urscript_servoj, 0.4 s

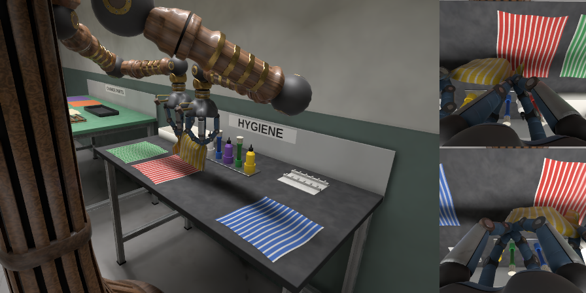R joints 38 65 -99 127 65 -98 44, 474 -45 183, 0 0 -100, 71 70 0, 0, tips 0 -10 175, 12 -1 171, -1 3 171, -14 0 173. L joints 48 69 -101 130 67 -96 38, 480 115 192, 0 0 -100, -71 71 0, 13, tips 0 11 182, 4 -2 181, 0 -21 181, -16 -1 181. Torso joints 463. Base. Camera -211 -836 529, 67 67 -33, 71 -70 2
servoj([0.6616, 1.1384, -1.7238, 2.2083, 1.1319, -1.7089, 0.7742]) # right
rq_move(255) # right
set_thumb([0.000, -0.010, 0.175]) # right
set_index([0.012, -0.001, 0.171]) # right
set_middle([-0.001, 0.003, 0.171]) # right
set_ring([-0.014, 0.000, 0.173]) # right
servoj([0.8325, 1.1958, -1.7582, 2.2705, 1.1629, -1.6736, 0.6647]) # left
rq_move(239) # left
set_thumb([0.000, 0.011, 0.182]) # left
set_index([0.004, -0.002, 0.181]) # left
set_middle([0.000, -0.021, 0.181]) # left
set_ring([-0.016, -0.001, 0.181]) # left
set_torso([0.463])
set_base([0.000, 0.000, 0.0000])

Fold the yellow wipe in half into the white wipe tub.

servoj([0.6008, 1.1315, -1.6965, 2.1667, 1.1319, -1.7117, 0.7861]) # right
set_thumb([0.000, 0.010, 0.160]) # right
set_index([-0.012, 0.000, 0.154]) # right
set_middle([0.000, -0.023, 0.150]) # right
set_ring([0.014, 0.000, 0.152]) # right
servoj([0.8865, 1.2080, -1.7620, 2.2687, 1.1698, -1.6648, 0.6108]) # left
rq_move(255) # left
set_thumb([0.000, -0.003, 0.174]) # left
set_index([-0.011, 0.000, 0.173]) # left
set_middle([0.000, -0.003, 0.172]) # left
set_ring([-0.001, 0.000, 0.172]) # left
set_base([0.000, 0.000, 0.0001])
